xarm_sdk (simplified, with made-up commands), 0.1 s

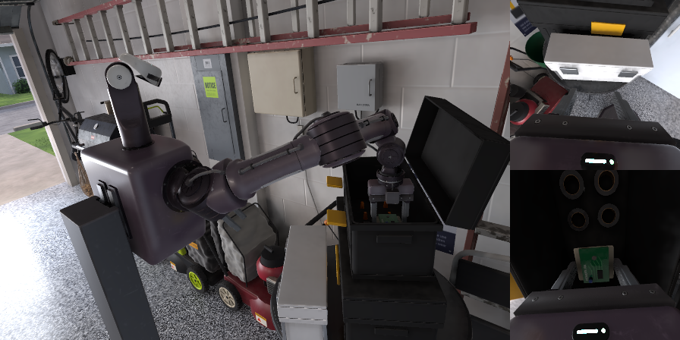R 510 -455 1205, -1 0 -100, 53 -85 0, 69. L 367 30 1116, 32 -55 -77, -87 -50 0, 68. Camera -305 -782 1749, 64 66 -38, 68 -73 -12
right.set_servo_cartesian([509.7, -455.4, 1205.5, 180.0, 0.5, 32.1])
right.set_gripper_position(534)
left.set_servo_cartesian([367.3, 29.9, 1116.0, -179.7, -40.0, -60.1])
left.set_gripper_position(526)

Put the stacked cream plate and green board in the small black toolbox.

right.set_servo_cartesian([509.2, -455.9, 1159.4, 179.9, 0.2, 32.1])
right.set_gripper_position(489)
left.set_servo_cartesian([367.2, 30.1, 1115.8, -179.8, -40.0, -60.1])
